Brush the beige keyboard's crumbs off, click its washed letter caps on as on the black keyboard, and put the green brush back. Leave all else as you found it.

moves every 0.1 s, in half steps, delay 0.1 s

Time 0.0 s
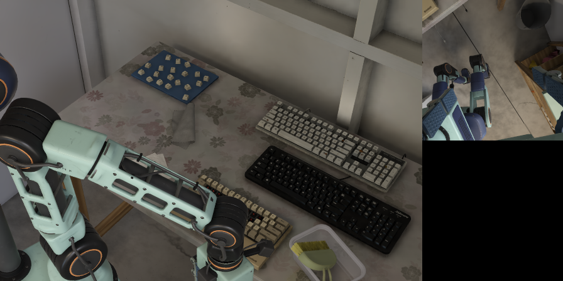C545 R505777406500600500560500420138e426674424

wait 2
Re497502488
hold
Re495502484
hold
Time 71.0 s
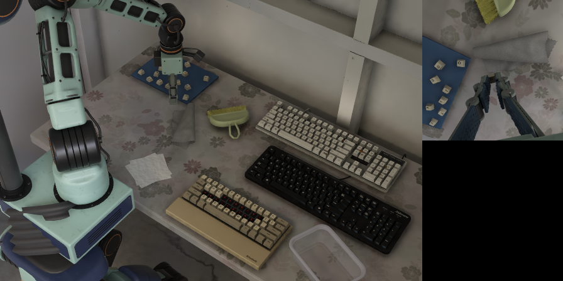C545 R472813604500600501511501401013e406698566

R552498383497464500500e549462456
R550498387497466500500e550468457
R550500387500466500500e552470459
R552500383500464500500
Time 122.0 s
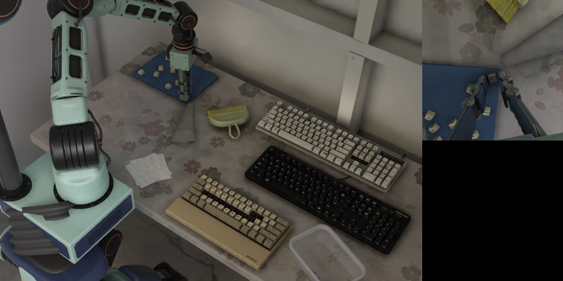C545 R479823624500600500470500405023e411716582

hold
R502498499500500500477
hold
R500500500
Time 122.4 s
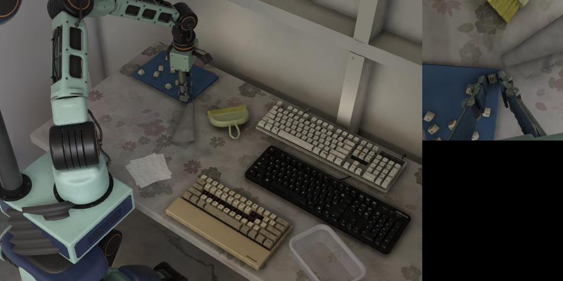C545 R479824624500600500470500405023e411716582

hold
hold
hold
hold
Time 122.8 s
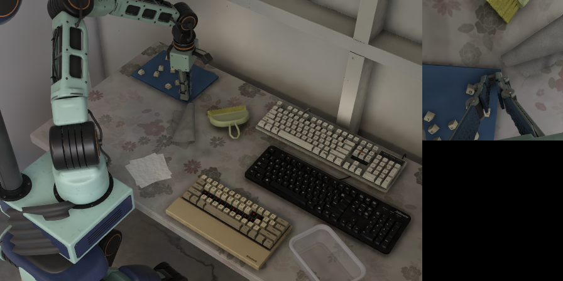C545 R479823624500600500470500405013e411716582

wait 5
R500498500
R500492500
R500482497
R504476492500498500500
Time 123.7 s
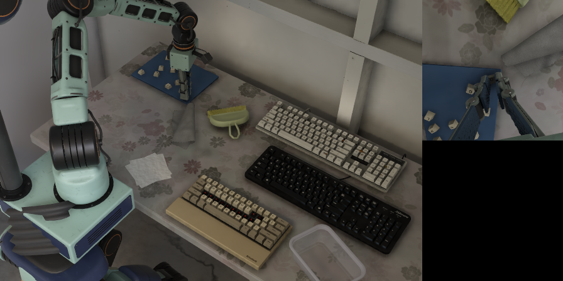C545 R479823624500600500470500405013e411716582

R511470474498492501500e500480487
R520468453498484501500e504470479
R529470426500476500500e513458470
R538476404500470500500e522450463
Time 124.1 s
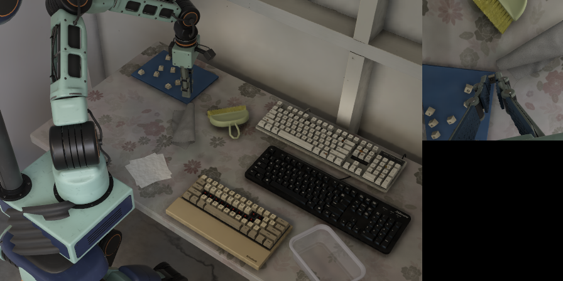C545 R482817618500600500476500403013e411711579

R544486392500466500500e533450460
R547494390498466501500e540458463
R546498388498464501500e542462463
R546498385500464500500e546464461
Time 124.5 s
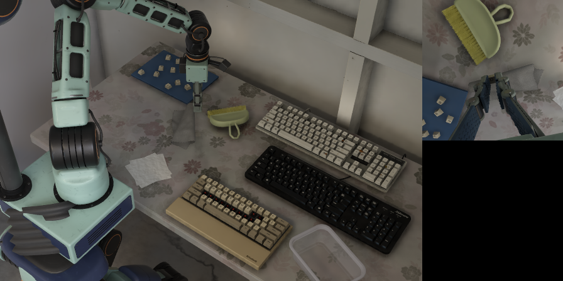C545 R491813595500600501500501400013e418700570

R546500385499464498500
R546500385497462500500
R546500385497462500500
R548500384500464500500
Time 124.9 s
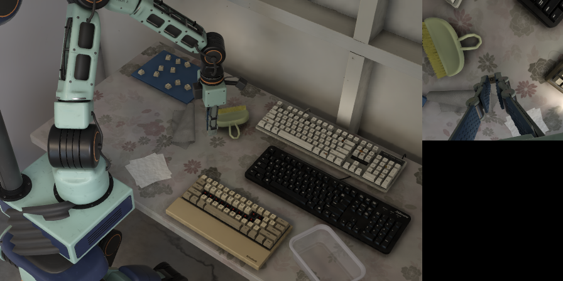C545 R501813570500600501528501404013e429693561

R548500384500464500500e556486461
R548500384499462498500
R546500385499462498500
R546500385499464498500
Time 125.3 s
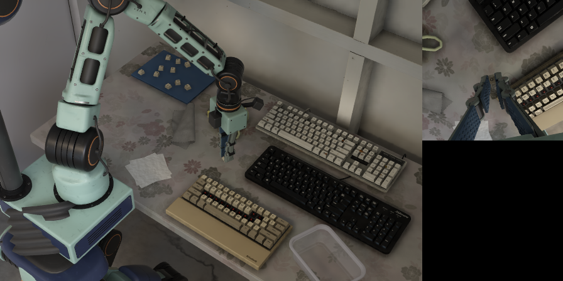C545 R511813544500600501553501415013e442689550

R549504386499466498500
R546510391500470500500e565512466
R541516402500476500500
R535520416499482498500
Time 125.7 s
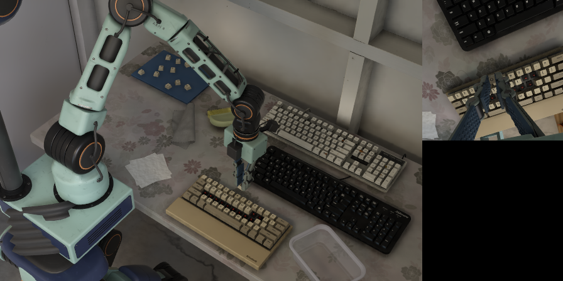C545 R521814519500600501573501432013e457689541

R524516442498488497500
R515510464499494498500
R508504484
R502502496
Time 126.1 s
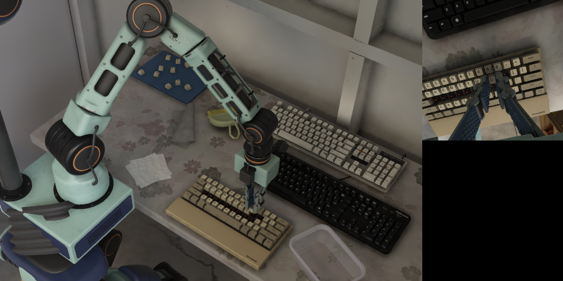C545 R527818505500600501579500439013e466692535

hold
hold
R500502500
R501504502
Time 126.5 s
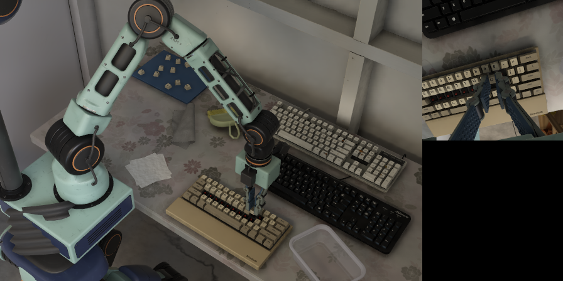C545 R527818504500600500579500439013e466693535

R501508502
R501512502
R500510500
R500508500500498500510
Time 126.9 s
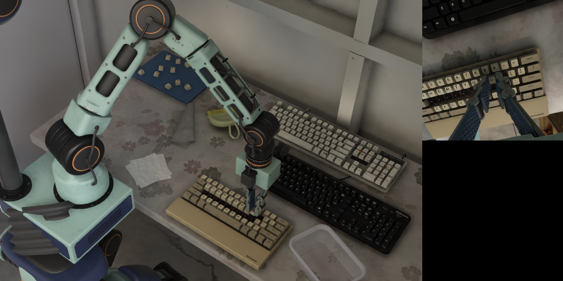C545 R527819504500600500579500439013e467693535

R500504500500498500507
hold
hold
hold
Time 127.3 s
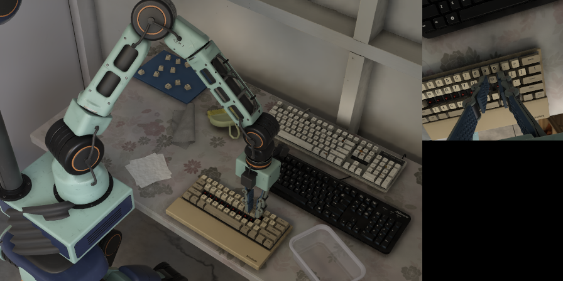C545 R527820504500600500580500440019e468694535

R499498498
R500494497500502500481
R500494497
R500496500
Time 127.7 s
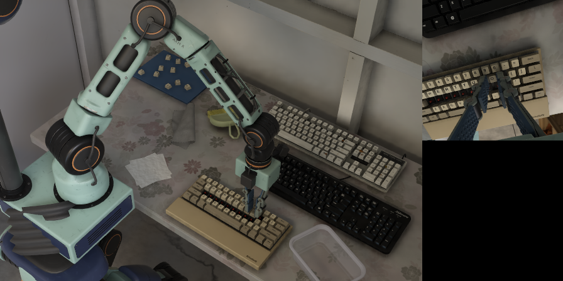C545 R527820504500600500580500440014e467693535

hold
R500502500
R500508500
R500514500
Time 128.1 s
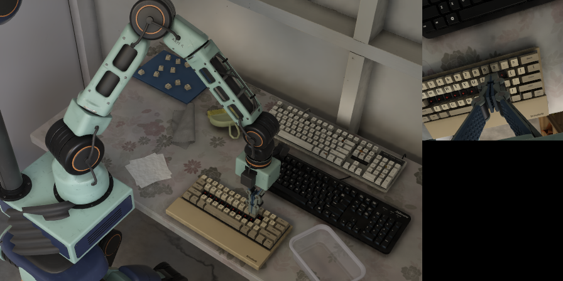C545 R527819504500600500579500439000e467693535

R500518500
R500518500
R500518500
hold
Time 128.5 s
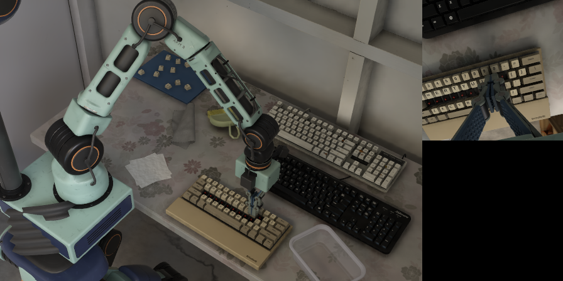C545 R527821504501600500580500439000e468694535

hold
R500510500
R498502501
R494488512500498500500
R488472527500496500517
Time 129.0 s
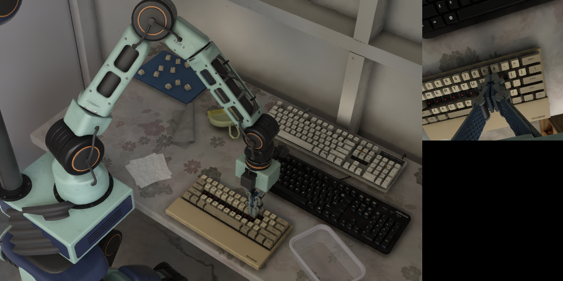C545 R527821504500600500580500439000e468694535

R476464551498496501500e453478520
R466468575500494500500e440476527
R456478598500490500500
R448488611500490500500
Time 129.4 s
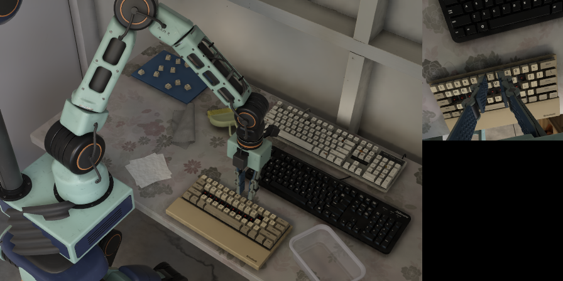C545 R521814518501600500582500443023e458689539

R446496621498490501500
R446500621500490503500
R446500618501490502500e450498527
R446500618503488500500e450502527
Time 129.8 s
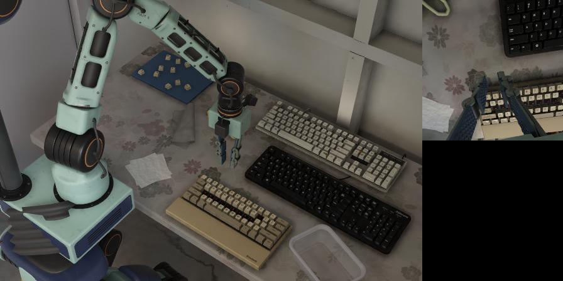C545 R510813544500600499586500450023e444686544

R446500618501488502500
R446500621501490502500
R446500621500490500500
R446500621502488499500
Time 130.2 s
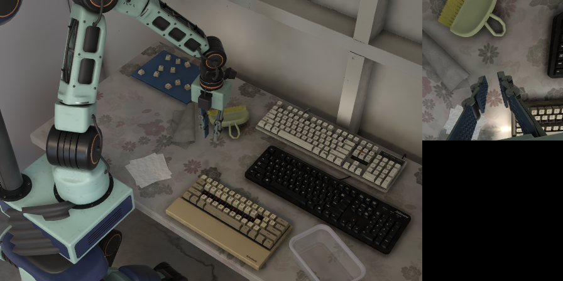C545 R499813567500600499590500456023e434687551

R446500618503488500500e465518536
R444500619501490502500
R447502620501490502500
R449502618503490500500
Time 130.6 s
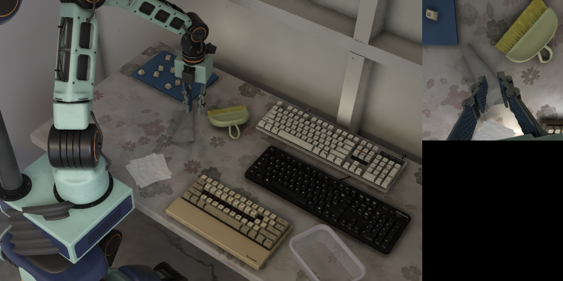C545 R486813598500600499594499465023e425691559

R448500617503488500500
R446500621501488502500e474542545
R447500620501490502500
R447502620502490499500
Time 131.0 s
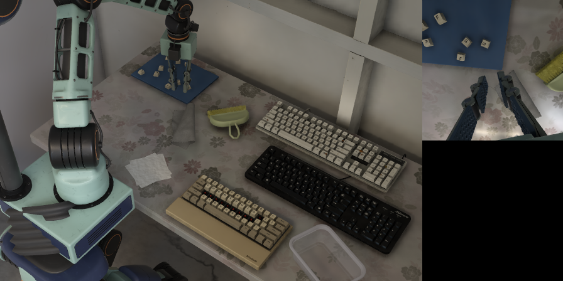C545 R474813624500600499596500473023e420699569

R448510617502490499500
R450518613503490500500
R457526600
R465530584503496500500e500566540
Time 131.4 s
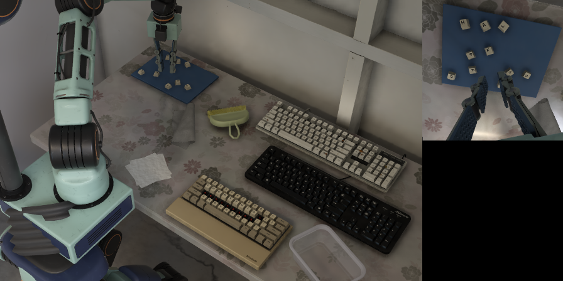C545 R462815649500600499598500480023e418712580

R476528558503496500500
R485520536
R496508515
hold
